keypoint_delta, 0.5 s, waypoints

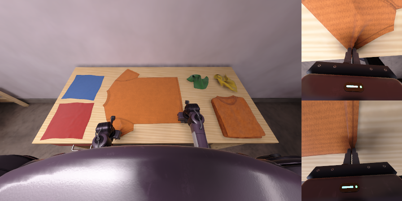R 247 747 273, 0 100 0, 100 0 0, 3. L -246 746 156, 0 100 0, 99 0 -17, 4. Base. Head 0 58. Camera 1567, 0 85 53, 100 0 0

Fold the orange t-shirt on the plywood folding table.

R499489455507501500498501500 L504490462500501485491500487 B500500500
